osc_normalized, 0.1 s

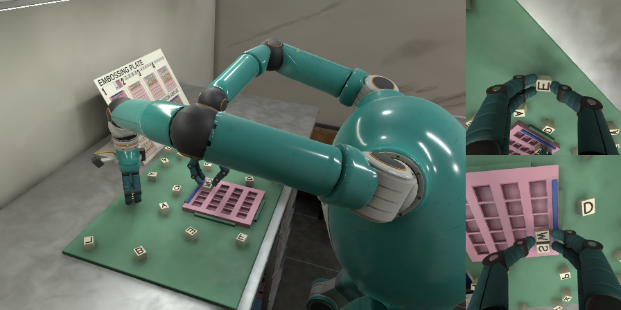R 471 31 58, 3 1 -100, 100 -2 3, 25, tips 0 -21 145, 12 20 147, -12 20 146. L 630 170 51, 0 1 -100, 65 -76 0, 19, tips 0 19 145, 12 -17 147, -12 -17 146. Base. Camera 159 813 635, 25 -82 -51, -94 -33 6

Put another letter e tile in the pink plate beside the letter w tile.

[0.050, -0.046, 0.031, 0.003, -0.003, -0.039, 0.59, 0.000, 0.000, 0.000, 0.000, 0.000, 0.000, 0.000, 0.000, 0.000, -0.013, -0.006, 0.042, 0.000, -0.001, 0.027, 0.93, 0.000, 0.000, 0.000, 0.000, 0.000, 0.000, 0.000, 0.000, 0.000, 0.000, 0.000, 0.000]
